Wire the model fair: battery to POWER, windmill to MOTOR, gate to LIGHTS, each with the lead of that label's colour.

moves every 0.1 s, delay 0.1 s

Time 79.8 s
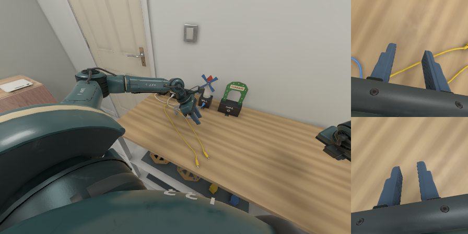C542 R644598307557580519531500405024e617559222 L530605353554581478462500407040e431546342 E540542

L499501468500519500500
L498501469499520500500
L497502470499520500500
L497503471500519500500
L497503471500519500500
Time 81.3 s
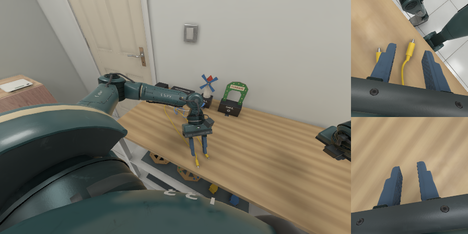C542 R644597307557580519531500405024e617559222 L523611313508581442401500486040e445551346 E540542

L499511493500504500500
L500508497
hold
hold
hold
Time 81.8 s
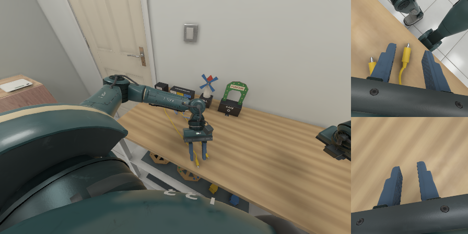C542 R644597307557580519531500405024e617559222 L522614310505581442400500492040e447553346 E540542

L501506500500499500482
L501511500500498500500
L501513500
L500512501
L500510500
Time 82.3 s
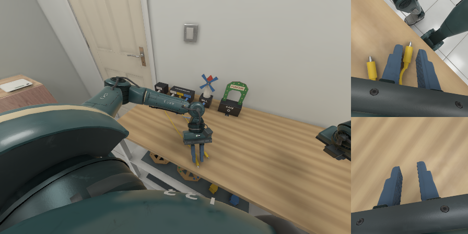C542 R644597307557580519531500405024e617559222 L523619310506581442400500490022e447555346 E540542

L500508500
L500505500
L500503500
L500502500
hold
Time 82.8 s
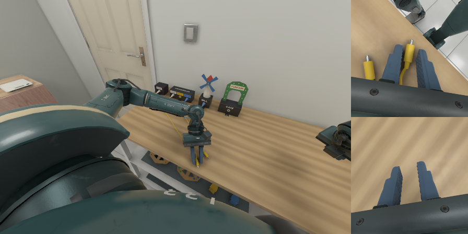C542 R644597307557580519531500405024e617559222 L523622310506581442400500490022e447556345 E540542

hold
L500500500500500500478
hold
hold
hold
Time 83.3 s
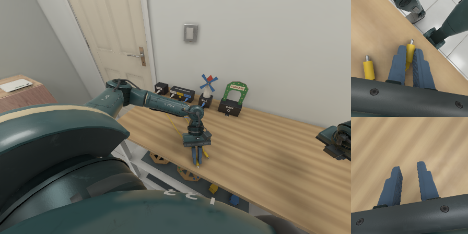C542 R644597307557580519531500405024e617559222 L523622310506581442400500490011e447556345 E540542

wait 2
L500495501
L500489502
L501485505500497500500
L501483509500493500500
L502483514500488500500
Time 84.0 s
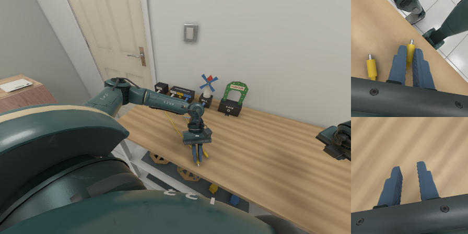C542 R644597307557580519531500405024e617559222 L523617312508581442401500487011e445554345 E540542

L503485517499483500500
L504488520499481500500
L504490522500481500500
L503491523500481500500
L502492524500482500500
